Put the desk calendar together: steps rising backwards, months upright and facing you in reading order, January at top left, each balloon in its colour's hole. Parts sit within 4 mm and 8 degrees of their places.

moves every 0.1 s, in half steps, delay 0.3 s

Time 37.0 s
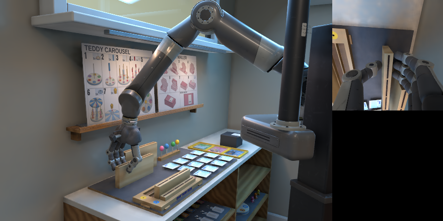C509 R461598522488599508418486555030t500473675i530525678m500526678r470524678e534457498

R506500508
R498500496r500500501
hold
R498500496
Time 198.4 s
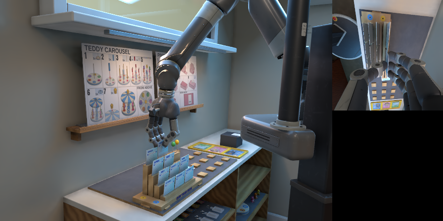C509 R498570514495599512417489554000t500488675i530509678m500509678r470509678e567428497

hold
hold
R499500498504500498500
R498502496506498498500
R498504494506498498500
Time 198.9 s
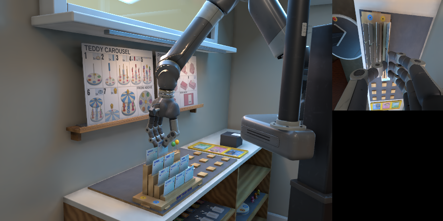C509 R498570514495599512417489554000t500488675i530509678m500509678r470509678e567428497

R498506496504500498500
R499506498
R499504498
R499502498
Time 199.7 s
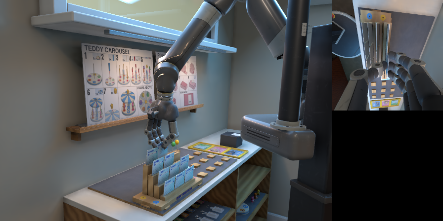C509 R498572513497599515416489553000t500488675i530509678m500509678r470509678e564429495

R508508508489500509500
R505504507490500507500
R502502504493500505500
hold
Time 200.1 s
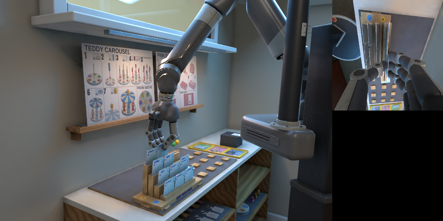C509 R498574514492599509417489554000t500488675i530509678m500509678r470509678e566429499

hold
hold
R500490500
R500482500
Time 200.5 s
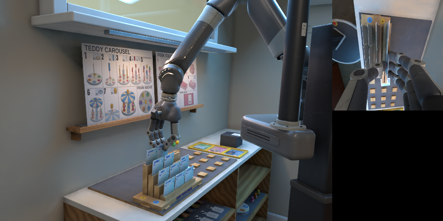C509 R498574514490599506417488554000t500488675i530509678m500509678r470509678e567429501

R503480501
R507482501501502502500
R509486500503502503500
R511492500504502505500
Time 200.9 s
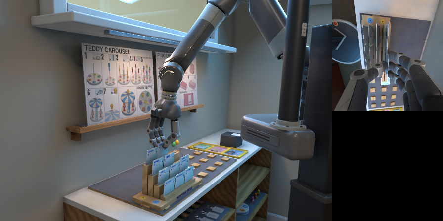C509 R499571514490599506417488554000t500488675i530509678m500509678r470509678e569427500

R509500500
R507508501501502502500
hold
R500502500
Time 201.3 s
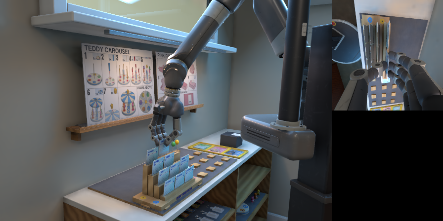C509 R500569514487599508418485555000t500488675i530509678m500509678r470509678e572425498

hold
hold
R500504500t500505498m500499500
R500506500t500504498i500497499r500497499
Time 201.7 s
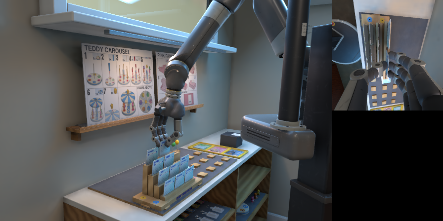C509 R501570514487599509418484556000t500488675i530509678m500509678r470509678e572425498

R500506500t500503499
R500506500i500498499m500499500r500498499
R502506499t500502499
R502506499m500500499
R500506500
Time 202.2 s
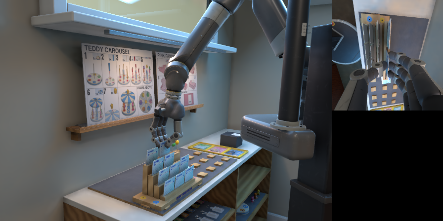C509 R501571514487599509418485556000t500488676i530509678m500509678r470509678e571426498

R500506500
R500504500
Rm500500501
Rt500502500
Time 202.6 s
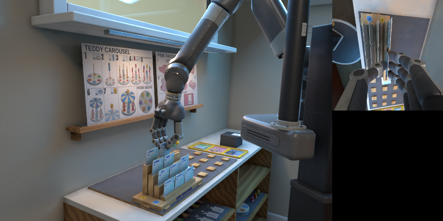C509 R501573514487599509418485556000t500488675i530509678m500510677r470509678e570427499

Rm500499500
Rt500501500i500499500r500499500
Rm500500499
Rt500500499i500501500m500501500r500501500
Rt500498500i500502500m500503501r500502500
Rm500503501
Rt500498500m500502500
Rt500499500i500502500r500502500
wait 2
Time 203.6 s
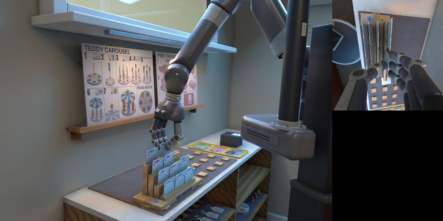C509 R501573514487599509418485556003t500486676i530511678m500512678r470511678e570427499

R500498500
R500494500
R500492500
R500492500
hold
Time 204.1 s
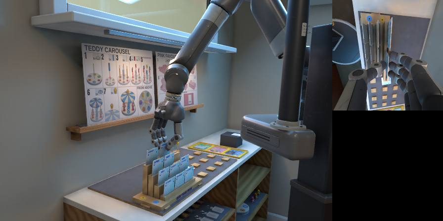C509 R501573514487599509418485556004t500485676i530513678m500513678r470512678e570426498

hold
hold
Rt500505500i500495500m500495500r500494500
hold
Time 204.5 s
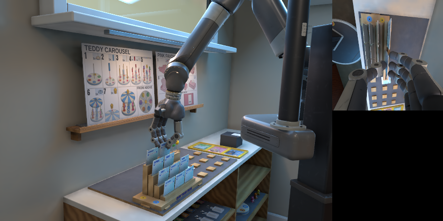C509 R501571514487599509418484556004t500485676i530513678m500513678r470512678e571426498

R500498500t500505500i500495500m500495500
R500496500t500502499i500499499m500500499r500499499
R500492500t500504497i500498498m500499498r500498498
R500488500t500507496i500497498m500498498r500497498
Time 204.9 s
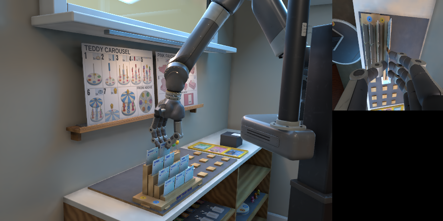C509 R501571514487599509418485556000t500488676i530510679m500509678r470509679e571426498

R502486499m500497499
R503490501r500496498
R501496502m500497499
Ri500496498
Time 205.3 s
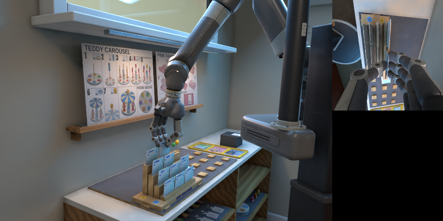C509 R501569514487599509418484556000t500489675i530509678m500510677r470509678e573425498

hold
hold
R497500499504500498500
R493502499505498496500
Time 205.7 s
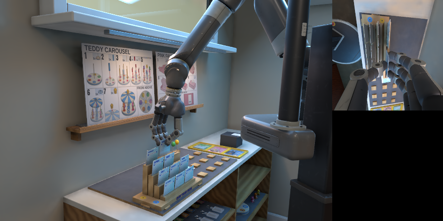C509 R501569514487599509418485556000t500489675i530509678m500509677r470508678e573425498

R489504496504498494500
R492506497504498494500
R494506496504498494500
R494504496504500494500
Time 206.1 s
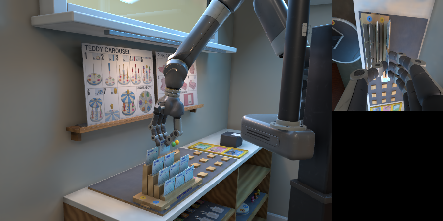C509 R500569514489599511418485555000t500489675i530509678m500509677r470509678e570426497

R495502498503500497500
hold
hold
hold
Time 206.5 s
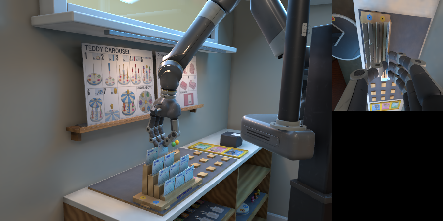C509 R498570513493599513417487554000t500489675i530509678m500509677r470509678e567427496

hold
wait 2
R499500498503500501500
R498502496507500501500
R498504496
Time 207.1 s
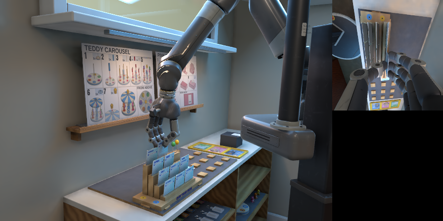C509 R498570513493599514417487554000t500489675i530509678m500509677r470509678e567427496

R499506498504500498500
R501508502
R499506498
hold
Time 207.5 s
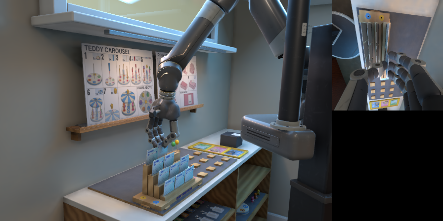C509 R498571513493598517417485553000t500489675i530509678m500509677r470509678e566427494

R501500502
hold
hold
hold
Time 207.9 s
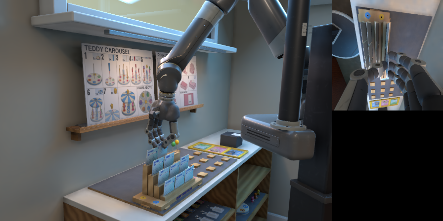C509 R498571513494598518416485553000t500489675i530509677m500509677r470509678e565428494

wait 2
R501502497
R499504494
R499506494
R501510497495500504500
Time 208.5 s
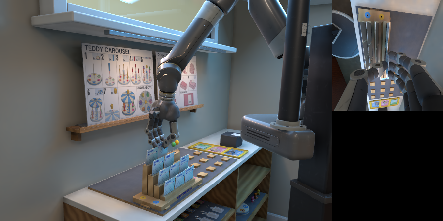C509 R498571513494598517416485553000t500489675i530509677m500509677r470509678e565428494

R504512505492500506500
R506508508488500507500
R505506507488500507500
R502504506492500506500
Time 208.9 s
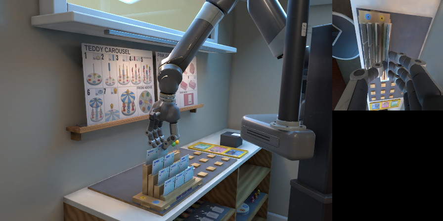C509 R498573513491599515417485553000t500489675i530509678m500509677r470509678e566428495

R502502504
hold
hold
Rt500504498i500498499m500498499r500498499
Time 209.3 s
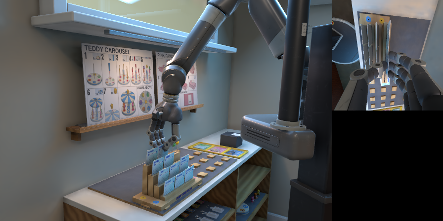C509 R499574514488599508417485554000t500489675i530509678m500509678r470509678e568428499

Rt500501500i500499500m500499500r500499500
R502498499t500499500i500501500m500501500r500501500
Rt500498500i500502500m500503500r500502500
Rt500497500i500504500m500504500r500504500
Rt500497500
Rr500503500
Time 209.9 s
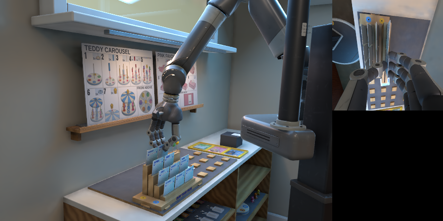C509 R499574514488599508417485554000t500488675i530511678m500510678r470510678e568428499

Rt500498500m500501500r500502500
Ri500501500m500501500
Rt500498500r500501500
R500498500
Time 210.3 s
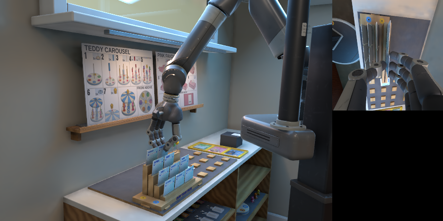C509 R499574514488599508417485554007t500484675i530514678m500514678r470514678e568428499

hold
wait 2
R500484500
R503468503
R517460514
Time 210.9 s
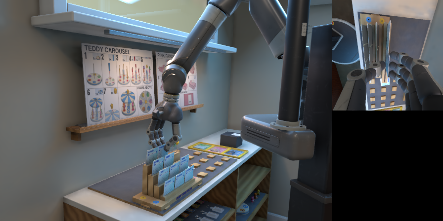C509 R499574514488599508417485554008t500483675i530515678m500514678r470515678e568428499

R532460529t500495500i500505500m500505500r500505500
R553476551t500487500i500513500m500514500r500513500
R569494568t500479500i500518500m500518500r500518500
R570512576500502500500t500481500i500518500m500518500r500518500
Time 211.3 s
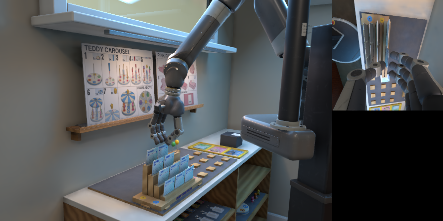C509 R503566517487599509417485554010t500482675i530516678m500515678r470516678e576424498

R563524579t500488500m500512500
R550540579
R534556579
R523568577i500501500r500501500
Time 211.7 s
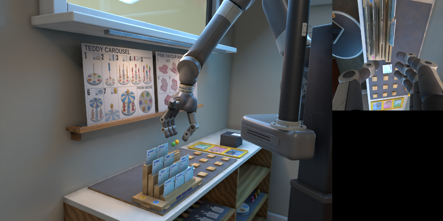C509 R517567533487599509418484555050t500462676i530535678m500535678r470535678e583422503

R515574574
R512574573
R509574570
R508576564
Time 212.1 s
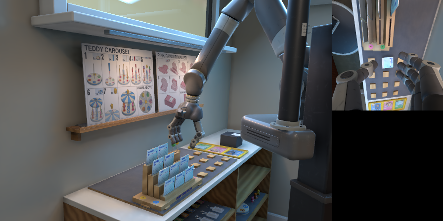C509 R523582550488599508418485555054t500460676i530537678m500538678r470537678e578430518

R508574553
R505560533
R501542513
R501522502
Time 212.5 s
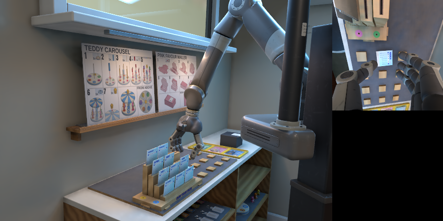C509 R525599564488599508418485555054t500460676i530537678m500538678r470538678e572443533

hold
R500500500
hold
hold
